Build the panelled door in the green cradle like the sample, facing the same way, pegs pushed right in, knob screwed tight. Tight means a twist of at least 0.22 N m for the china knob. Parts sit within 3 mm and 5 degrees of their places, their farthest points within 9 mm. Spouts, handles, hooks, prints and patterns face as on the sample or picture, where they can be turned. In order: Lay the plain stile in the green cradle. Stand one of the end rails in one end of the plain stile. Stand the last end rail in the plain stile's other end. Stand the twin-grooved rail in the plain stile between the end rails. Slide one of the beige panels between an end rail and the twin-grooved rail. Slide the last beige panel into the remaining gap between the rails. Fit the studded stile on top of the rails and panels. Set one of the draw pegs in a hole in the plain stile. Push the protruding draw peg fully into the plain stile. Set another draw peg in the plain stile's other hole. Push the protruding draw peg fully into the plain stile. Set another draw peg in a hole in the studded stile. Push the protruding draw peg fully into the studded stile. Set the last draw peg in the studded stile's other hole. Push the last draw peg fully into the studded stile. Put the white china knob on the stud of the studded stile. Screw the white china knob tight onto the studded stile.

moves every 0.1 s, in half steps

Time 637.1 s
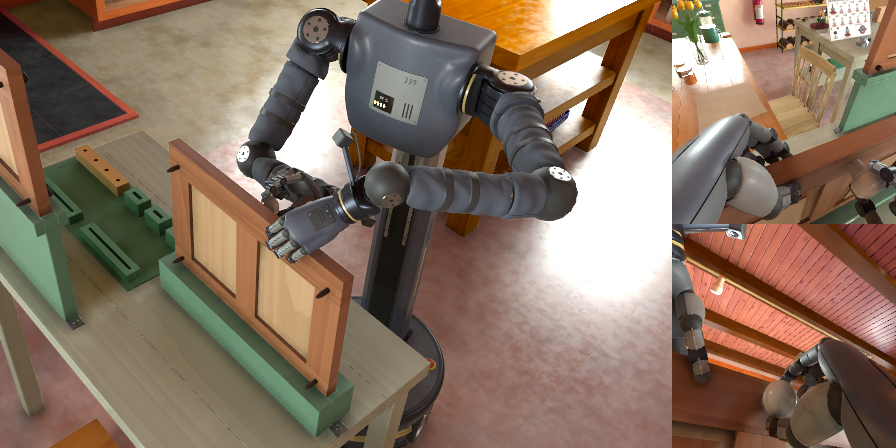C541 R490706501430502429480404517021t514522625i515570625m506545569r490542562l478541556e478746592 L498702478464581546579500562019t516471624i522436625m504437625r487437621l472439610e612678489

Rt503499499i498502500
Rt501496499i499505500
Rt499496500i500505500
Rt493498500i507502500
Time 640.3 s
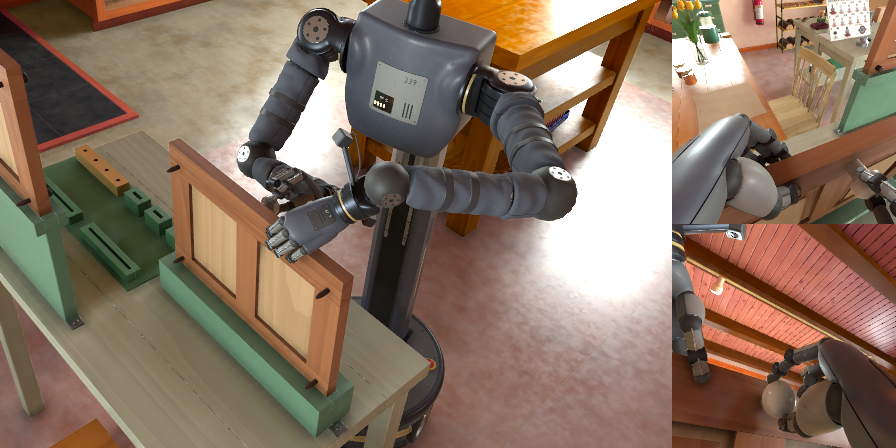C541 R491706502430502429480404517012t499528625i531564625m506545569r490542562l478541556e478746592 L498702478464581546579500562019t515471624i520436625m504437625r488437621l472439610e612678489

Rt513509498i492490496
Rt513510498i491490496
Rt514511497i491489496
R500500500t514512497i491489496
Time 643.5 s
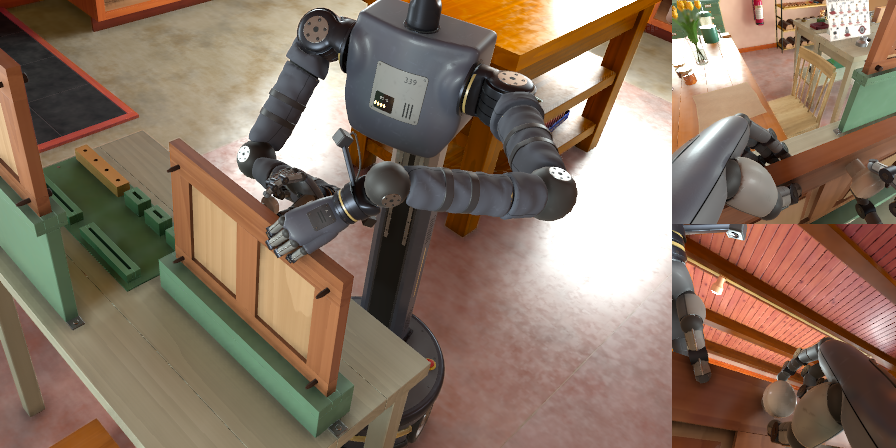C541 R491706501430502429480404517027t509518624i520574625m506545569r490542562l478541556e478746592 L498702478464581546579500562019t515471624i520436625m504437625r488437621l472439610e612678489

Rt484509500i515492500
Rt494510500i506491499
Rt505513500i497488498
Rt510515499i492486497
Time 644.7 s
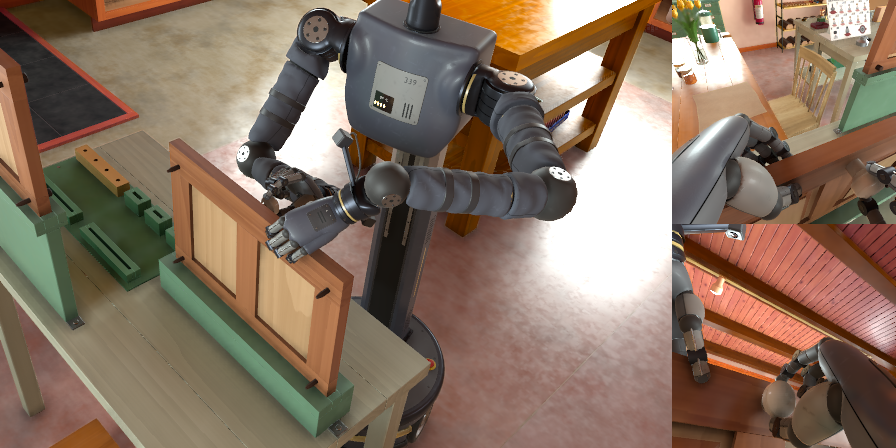C541 R490706501430502429480404517020t510522625i519569625m506545569r490542562l478541556e478745592 L498702478464581546579500562019t516471624i522436625m504437625r488437621l472439610e612678489

Rt511515496i496487497
Rt504500499i496501500
Rt502498499i498504500
Rt501496500i499505500
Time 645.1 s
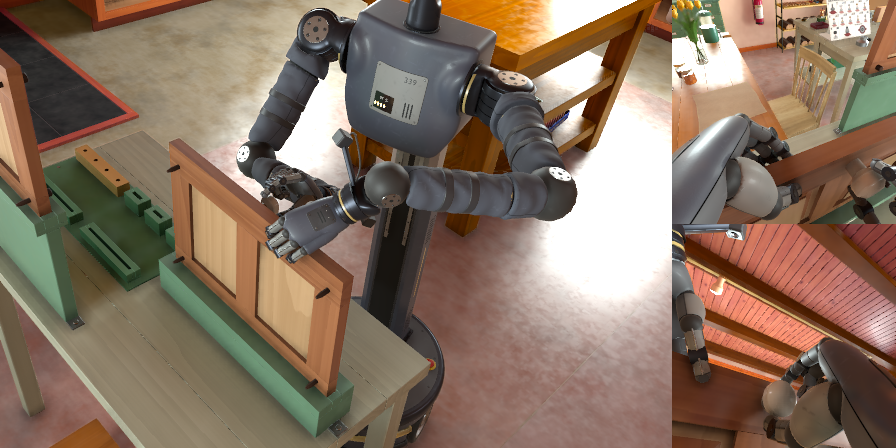C541 R491706501430502429480404517025t515520624i514573625m506545569r490542562l478541556e478746592 L498702478464581546579500562019t516471624i522436625m504437625r488437621l472439610e612678489

Rt497497500i502503500
Rt489500500i510500500
Rt483505500i517495500
R498500500t482509500i517492500
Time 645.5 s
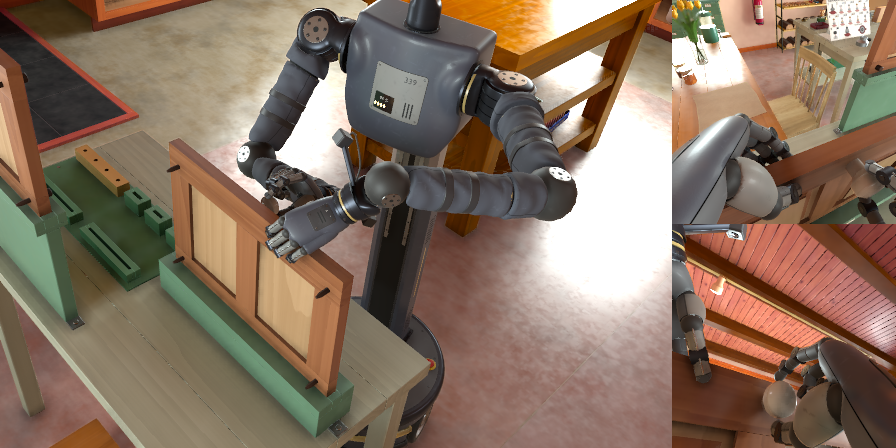C541 R491706501430502429480404517024t501520624i528572625m506545569r490542562l478541556e478746592 L498702478464581546579500562019t516471624i522436625m504437625r488437621l472439610e612678489

Rt490510500i510491499
Rt500512500i500489499
Rt509514499i494487497
Rt510514499i492487497
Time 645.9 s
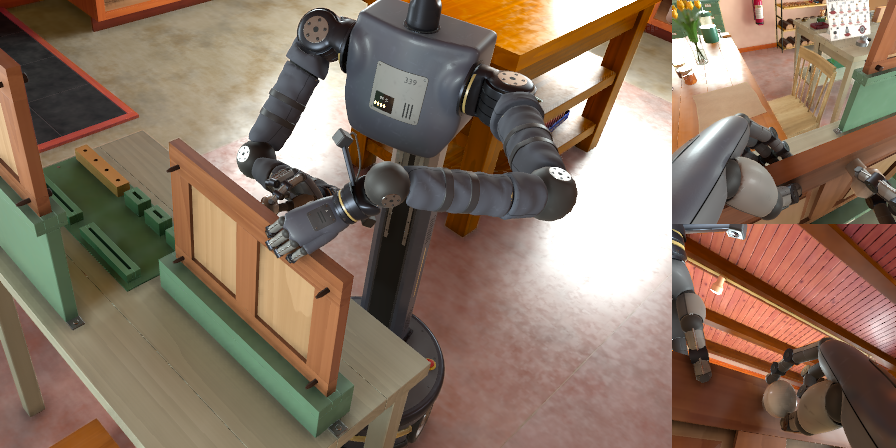C541 R490706501430502429480404517010t497530624i533563625m506545569r490542562l478541556e478746592 L498702478464581546579500562019t516471624i522436625m504437625r488437621l472439610e612678489

Rt512509500i493489497
Rt512508500i492490497
Rt514508499i492490496
Rt514509498i491490496
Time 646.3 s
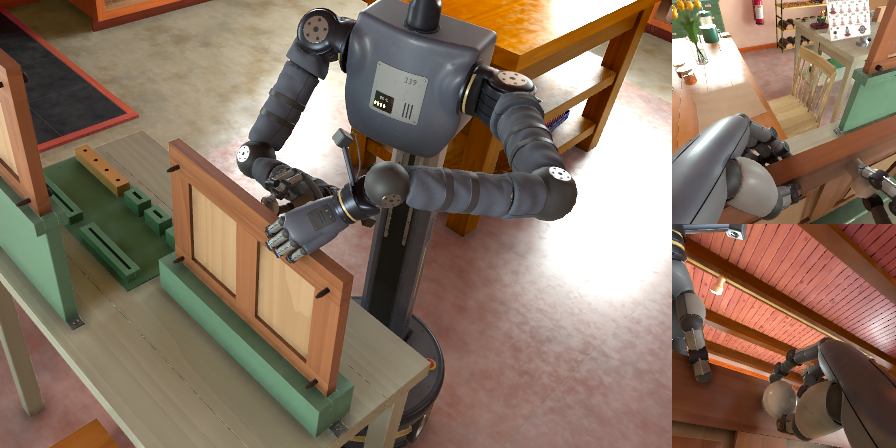C541 R490706501430502429480404517015t501526625i528566626m506545569r490542562l478541556e478745592 L498702478464581546579500562019t516471624i522436625m504437625r488437621l472439610e612678489

Rt514511497i491489496
Rt514512497i491489496
Rt513514496i493488496
Rt512515496i496487496
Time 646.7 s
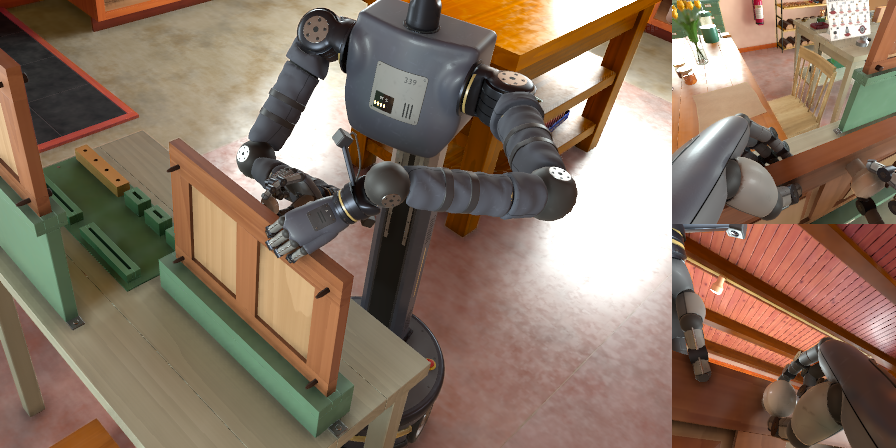C541 R490706501430502429480404517020t511522625i517570625m506545569r490542562l478541556e478745592 L498702478464581546579500562019t516471624i522436625m504437625r488437621l472439610e612678489

Ri498486497
Rt503498500i498502500
R504498502t502495500i499505500
Rt499495500
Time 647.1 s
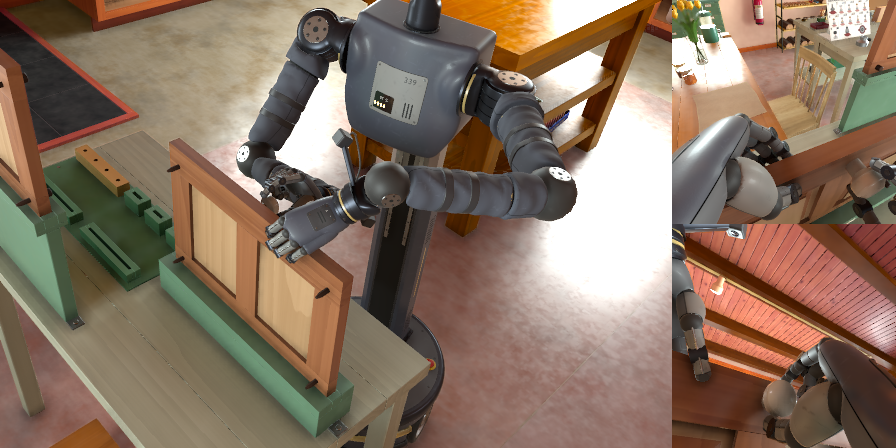C541 R490706501430502429480404517026t516519624i514573625m506545569r490542562l478541556e478745592 L498702478464581546579500562019t516471624i522436625m504437625r488437621l472439610e612678489

Rt493498500i507502500
Rt484503500i514498500
Rt481508500i518493500
Rt486510500i513491500
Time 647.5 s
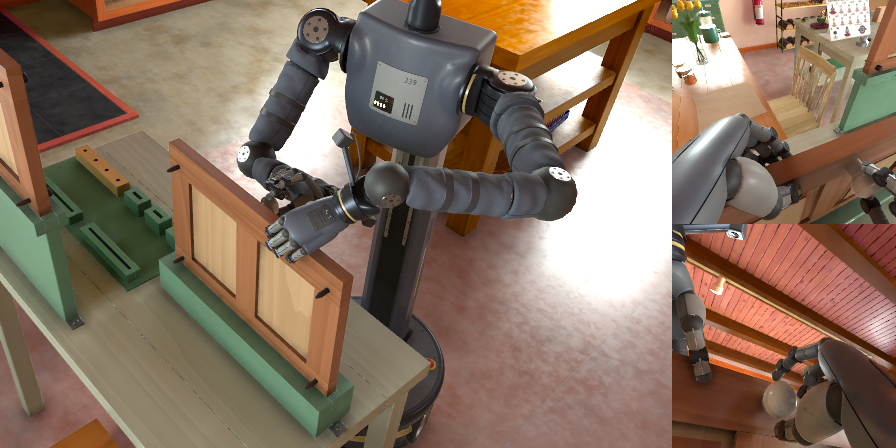C541 R491706501430502429480404517021t497522625i531570625m506545569r490542562l478541556e478746592 L498702478464581546579500562019t516471624i522436625m504437625r488437621l472439610e612678489

Rt497511499i504490499
Rt506513500i495488498
Rt510514499i492486496
Rt512509500i493489497
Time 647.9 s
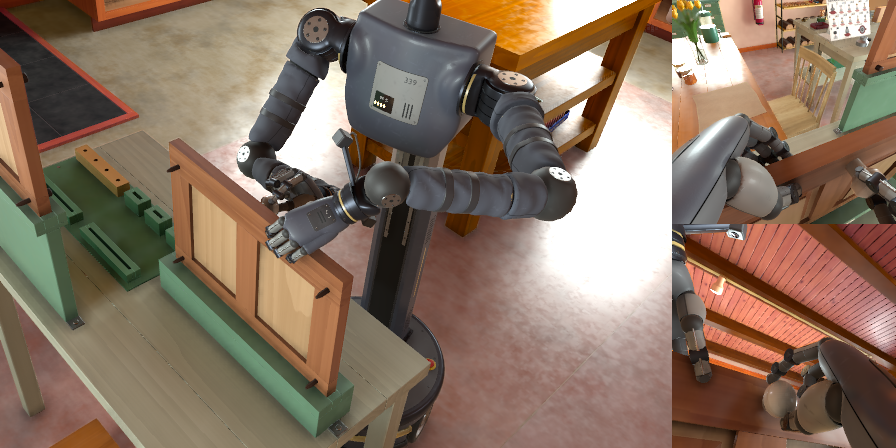C541 R491706501430502429480404517010t496530624i532564625m506545569r490542562l478541556e478746592 L498702478464581546579500562019t516471624i522436625m504437625r488437621l472439610e612678489

Rt512509500i493489497
Rt513508499i492490496
Rt513509498i492490496
Rt514510497i492489496
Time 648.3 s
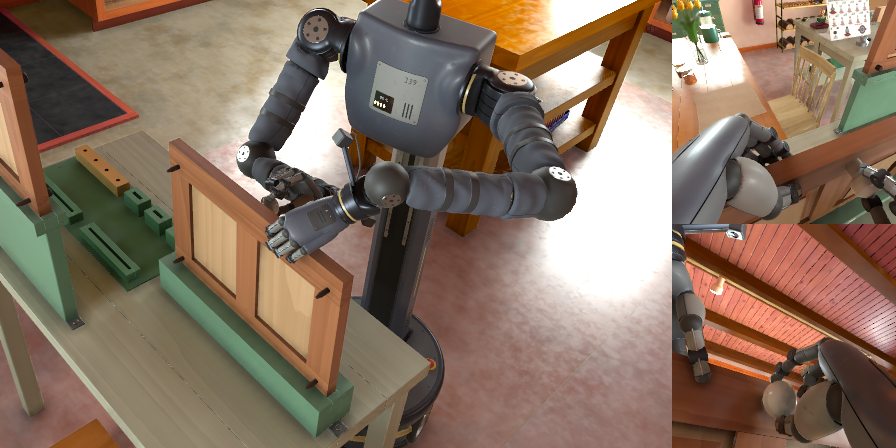C541 R490705501430502429480404517016t503525625i527567625m506545569r490542562l478541556e478745592 L498702478464581546579500562019t516471624i522436625m504437625r488437621l472439610e612678489

Rt514512497i492489496
Rt514513496i492488496
Rt512514496i493487496
Rt510515496
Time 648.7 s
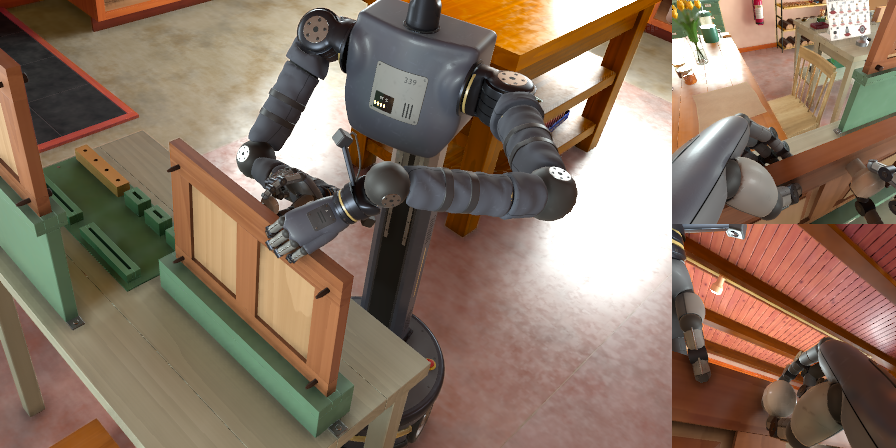C541 R490706501430502429480404517021t513522624i516570625m506545569r490542562l478541556e478745592 L498702478464581546579500562019t516471624i522436625m504437625r488437621l472439610e612678489

Rt504500499i497501500
Rt502497500i499505501
Rt501496500i499505500
Rt496497500i504503500
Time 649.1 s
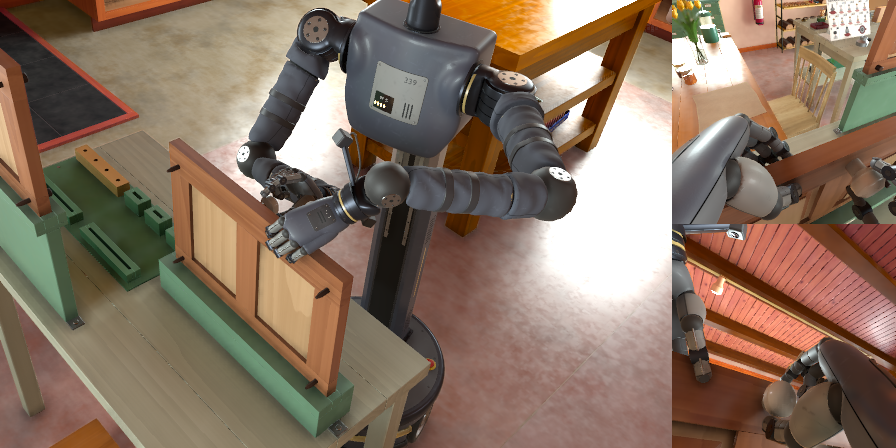C541 R491706501430502429480404517027t516518624i514574625m506545569r490542562l478541556e478746592 L498702478464581546579500562019t516470624i522436625m504437625r488437621l472439610e612678489

Rt487501500i511499500
Rt481506500i517494500
Rt482509500i516492500
Rt492510500i508491499 Lt502479493i498513496
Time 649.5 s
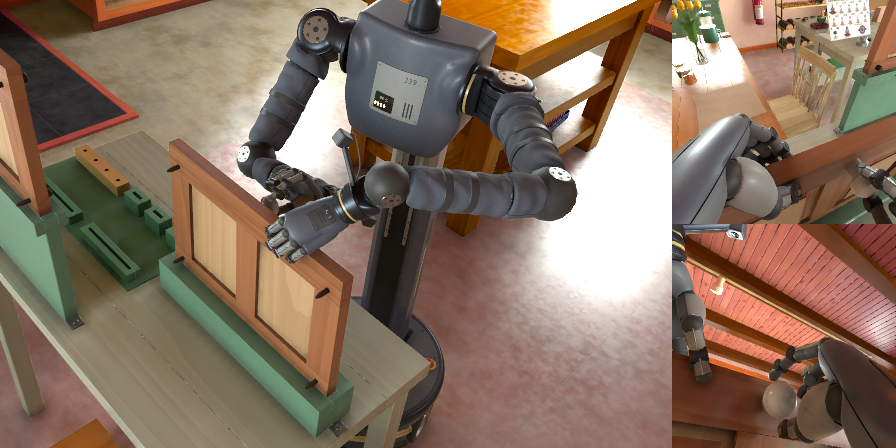C541 R491706501430502429480404517018t495524624i533568625m506545569r490542562l478541556e478746592 L498702478464581546579500562019t516471624i522436625m504437625r488437621l472439610e612678489

Rt503512500i499489498
Rt510515499i493486497
Rt513510500i493489497
Ri493490497
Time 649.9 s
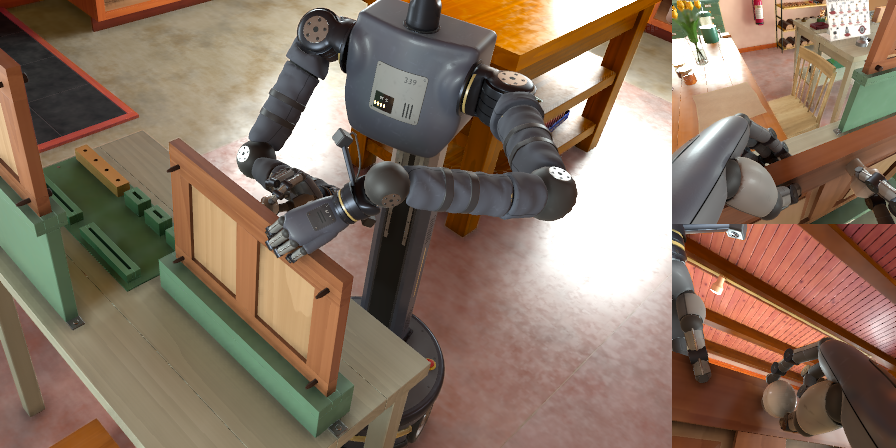C541 R490706501430502429480404517011t498529625i532564625m506545569r490542562l478541556e478746592 L498702478464581546579500562019t515470624i521436625m504437625r488437621l472439610e612678489

Rt512508500i492490497
R500500500t512509498i492490496
Rt513510498i492490496
Rt514511497i492489496
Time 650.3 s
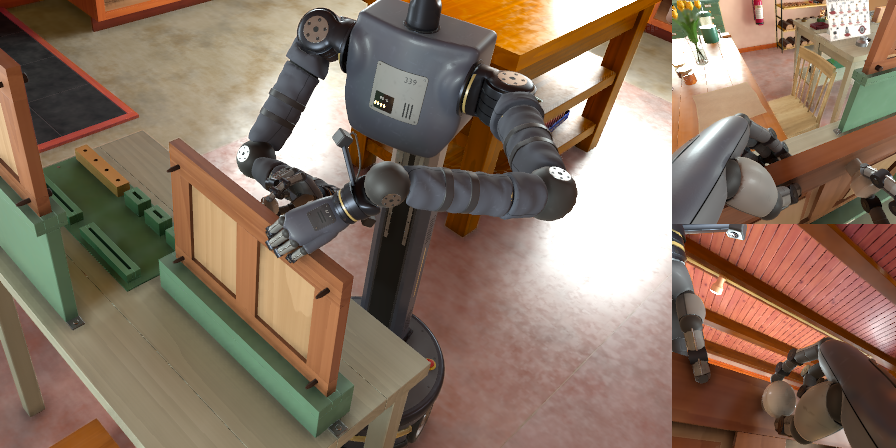C541 R490705501430502429480404517017t503525625i526567625m506545569r490542562l478541556e478745592 L498702478464581546579500562019t515470624i521436625m504437625r488437621l472439610e612678489

Rt514512497i492489496
Rt513513496i493488496
Rt511515496i494487496
Rt504500499i495501500
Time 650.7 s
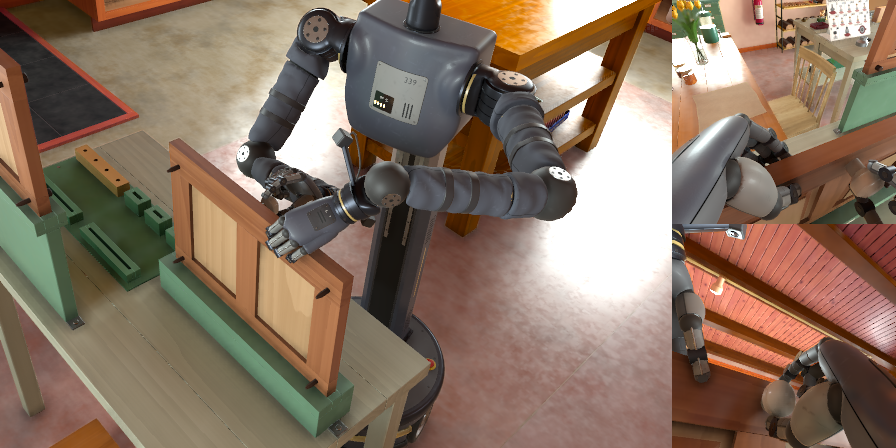C541 R490706501430502429480404517021t514521625i516570625m506545569r490542562l478541556e477745592 L498702478464581546579500562019t515470624i521436625m504437625r488437621l472439610e612678489

Rt501498499i498503500
Rt500496499i500505500
Rt498497500i503503500
Rt491500500i508501500
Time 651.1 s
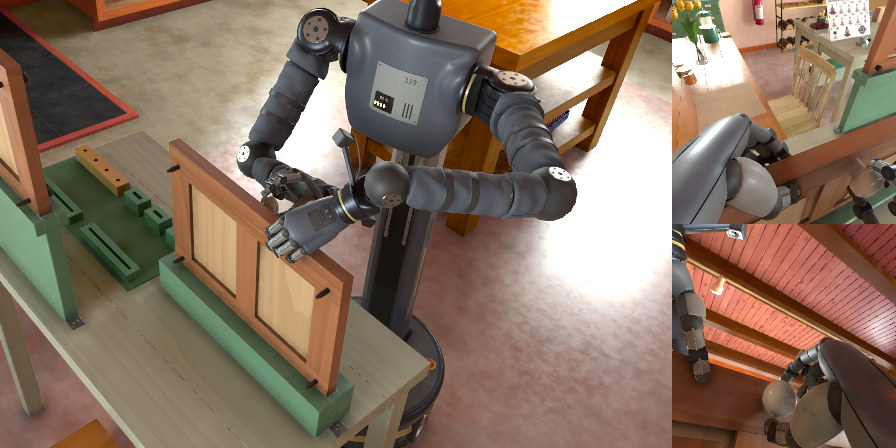C541 R490706501430502429480404517028t513517624i517575625m506545569r490542562l478541556e478745592 L498702478464581546579500562019t515470624i521436625m504437625r488437621l472439610e612678489

Rt485504500i515496500
Rt483508500i516492500
Rt489509500i510491500
Rt499511500i501490499
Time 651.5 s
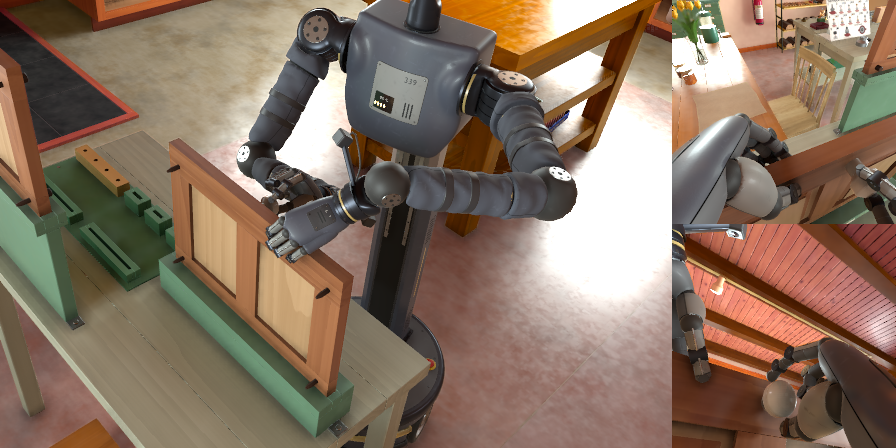C541 R490706501430502429480404517015t494526624i534566625m506545569r490542562l478541556e478746592 L498702478464581546579500562019t515470624i521436625m504437625r488437621l472439610e612678489

Rt507514500i494487498
Rt511514499i492486496
Rt512509500i493489497
hold
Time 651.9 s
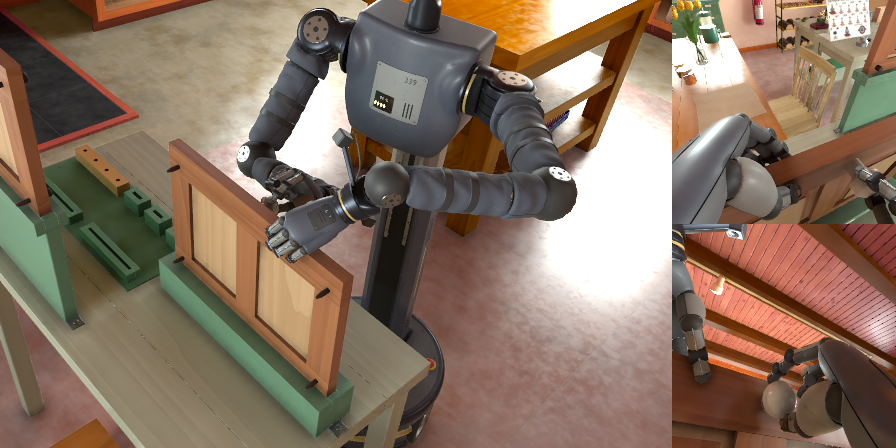C541 R490706501430502429480404517011t498529624i531564625m506545569r490542562l478541556e478746592 L498702478464581546579500562019t515470624i521436625m504437625r488437621l472439610e612678489

hold
Ri494489497
Rt511510499
Ri494489496
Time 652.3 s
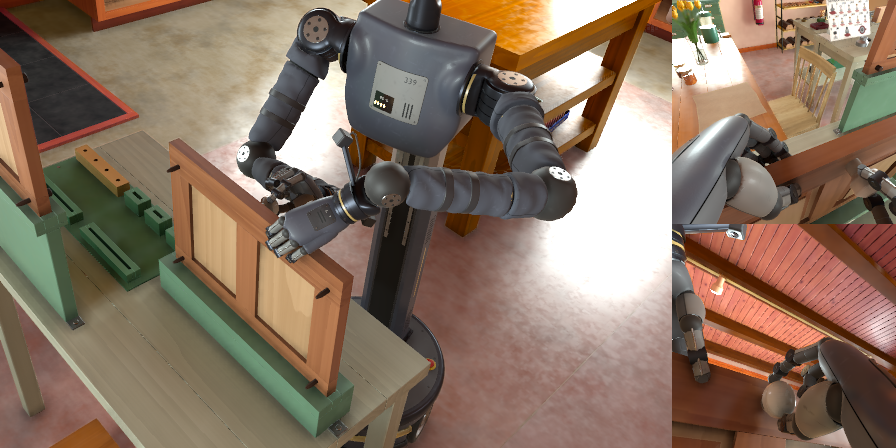C541 R490706501430502429480404517013t499527625i530565626m506545569r490542562l478541556e478745592 L498702478464581546579500562019t515470624i521436625m504437625r488437621l472439610e612678489

hold
hold
Rt510511499i495489496
Rt506511499i496489497
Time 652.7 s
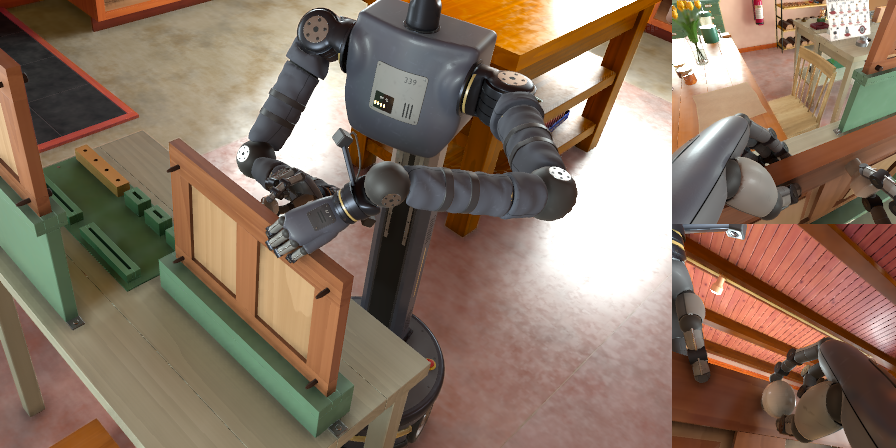C541 R490706501430502429480404517015t501526625i528567625m506545569r490542562l478541556e478745592 L498702478464581546579500562019t515470624i521436625m504437625r488437621l472439610e612678489

Rt501504500i500496499
Rt496497500i503502500
Rt497496500i502503500
Rt503495500i497505500
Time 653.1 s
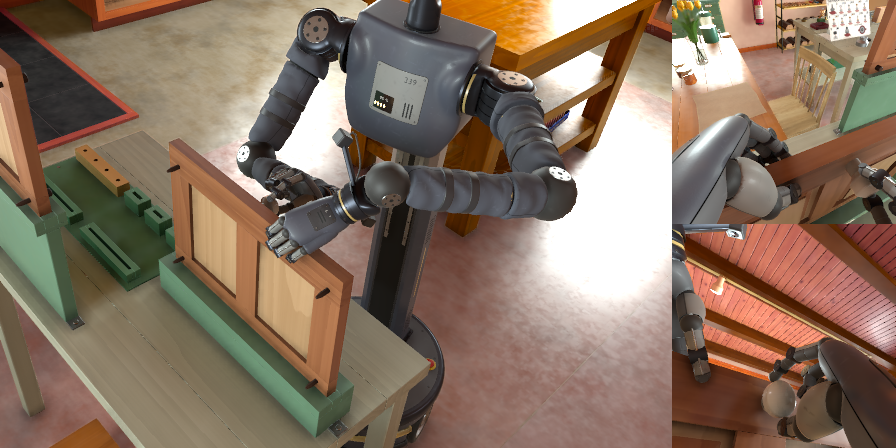C541 R490706501430502429480404517019t498523625i531569625m506545569r490542562l478541556e478746592 L498702478464581546579500562019t515470624i521436625m504437625r488437621l472439610e612678489

Rt509494500i490506500
Rt513495500i487505500
Rt499500500i501500500
Rt501500500i500501500m500499502r500500501
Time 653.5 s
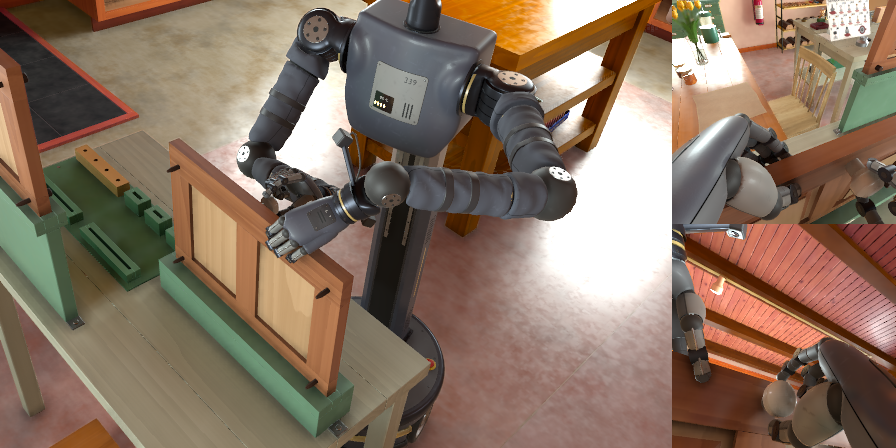C541 R490706501430502429480404517026t508519625i521574626m506545569r490542562l478541556e478746592 L498702478464581546579500562019t515470624i521436625m504437625r488437621l472439610e612678489

Rt507499500i495501500m500499504r500498504l500500502
Rm500499504
Rm500499503
Ri498500500l500499501
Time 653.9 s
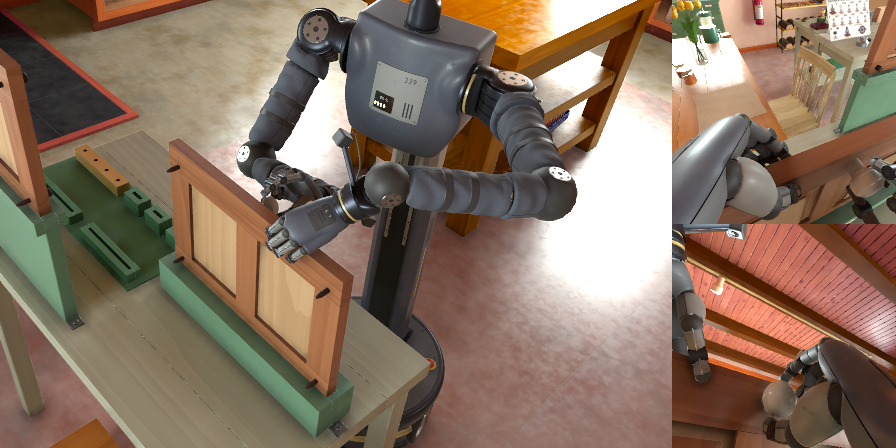C541 R490706501430502429480404517027t515518625i516575626m506544574r490540566l478541558e478746592 L498702478464581546579500562019t515470624i521436625m504437625r488437621l472439610e612678489

R502500502500502502500l501498502
R504500502
R504502502498502502500
R504502502
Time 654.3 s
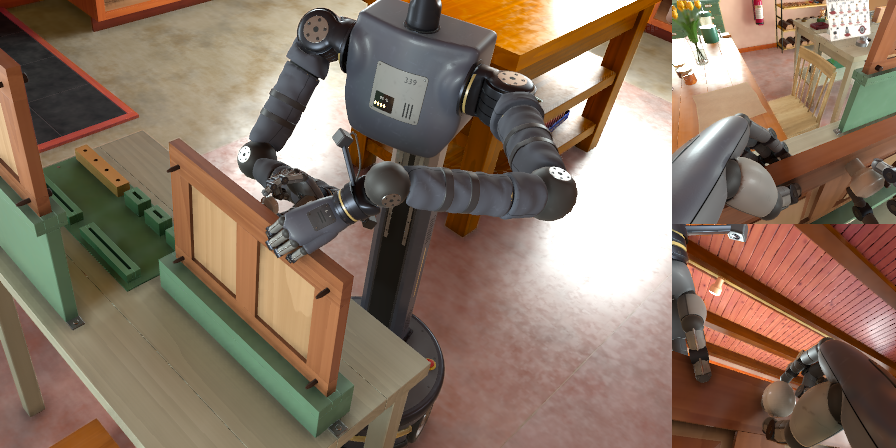C541 R491706502429501430481403518027t515518625i515575626m506543574r490540566l479539560e478746592 L498702478464581546579500562019t515470624i521436625m504437625r488437621l472439610e612678489

R504502502498502500500
R502500502
hold
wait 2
Rt500503500i500498500
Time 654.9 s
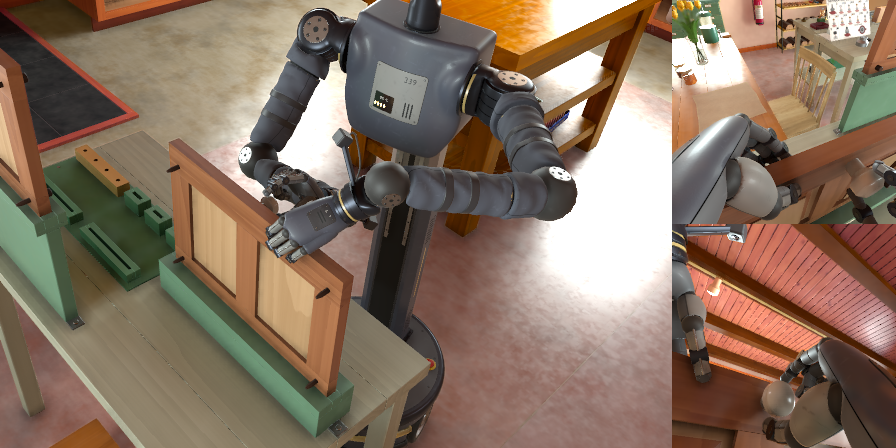C541 R491706502428500430481404519027t515518625i515575626m506543574r490540566l479539560e479746591 L498702478464581546579500562019t515470624i521436625m504437625r488437621l472439610e612678489

Rt500507500i500495500
Ri500495500
Rt500506500i500494500
Rt500505499i500495499
Rt501509498i501491498m500500497r500501498l500500498
Rt501514496i501486496r500500497
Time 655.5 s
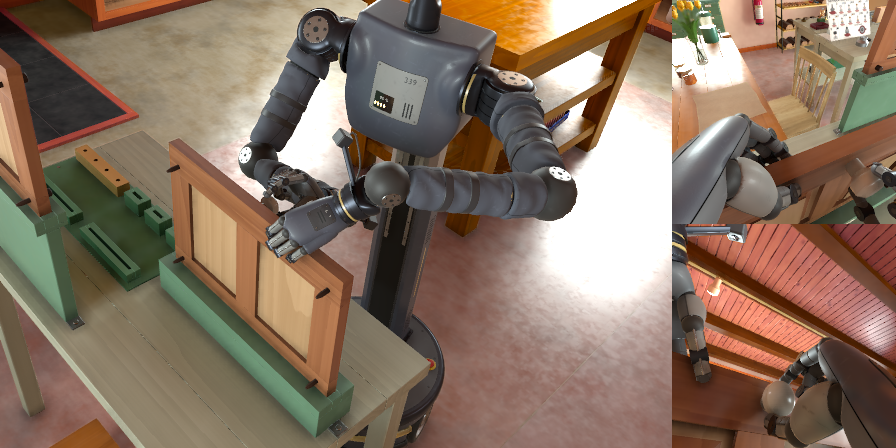C541 R491706502428500430481404519020t515523625i515572626m506544573r490540565l479539558e479746591 L498702478464581546579500562019t515470624i521436625m504437625r488437621l472439610e612678489

Rm500500497r500500497l501500497
Rt501515496i502486497m500500497r500500497
Rt501515497m500500497r500500497l501501498
Rm500500497r500500497l500500498
hold
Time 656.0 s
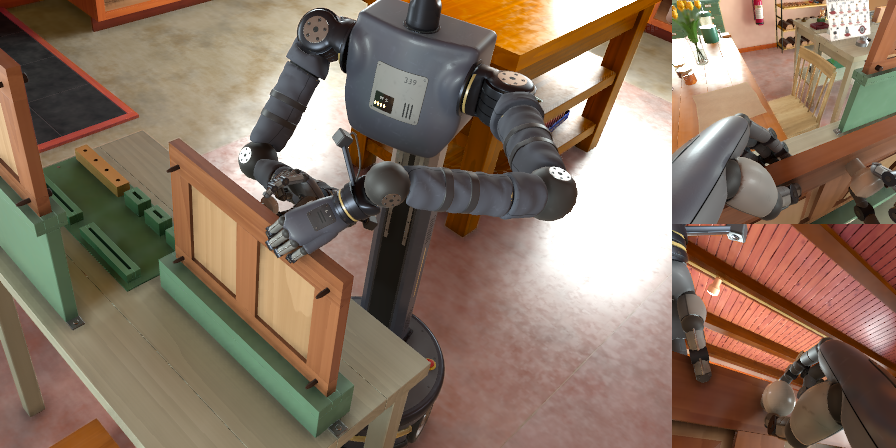C541 R491706502428500430481404519019t515523625i515572625m507544568r490540560l479539555e479746591 L498702478464581546579500562019t515470624i521436625m504437625r488437621l472439610e612678489

Rm500500497r500500497l500500498
hold
Rm500500497r500501498l500501498
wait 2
Rm500501498r499501499l500501499
hold
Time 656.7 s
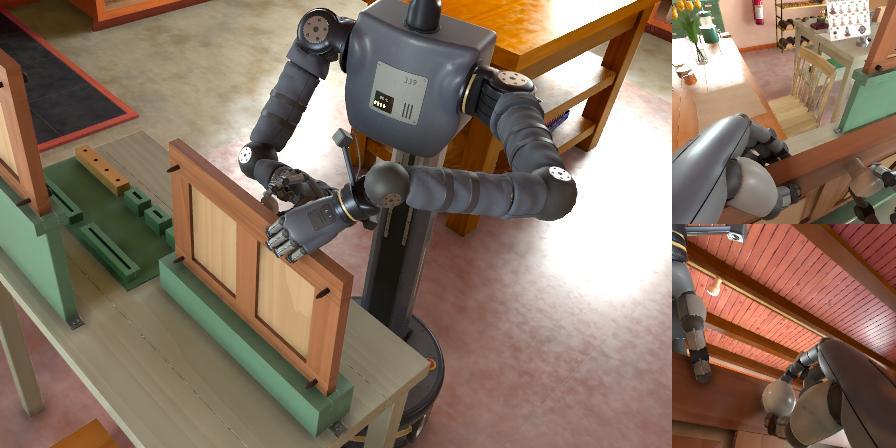C541 R491706502428500430481404519019t515523625i515572625m507544564r491541558l479540552e479746591 L498702478464581546579500562019t515470624i521436625m504437625r488437621l472439610e612678489

hold
Rt501511498i501490498m500500501r500500501l500500501
Rt500498500i500502500m500499503r500499502l500499502
Rt499495500i501505500r500499503
Rt493497500i506503500m500500503l501499502
Rt486501500i514499500r500500502l501500502
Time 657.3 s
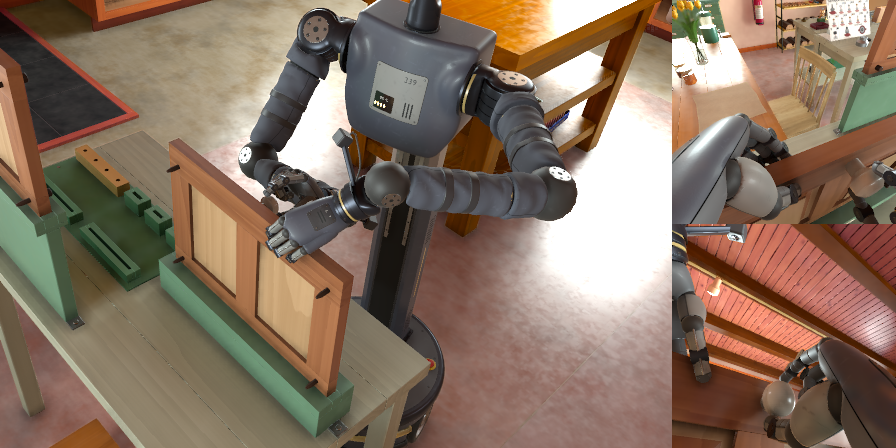C541 R491706502428500430481404519025t513520625i517576625m507544566r490540560l478540554e479746591 L498702478464581546579500562019t515470624i521436625m504437625r488437621l472439610e612678489

Rt482507500i518493500m500500502r500500502
Rt485510499i514491500m500500502
Rt495511499i505490499r500500502l500500501
Rt505513500i496488498
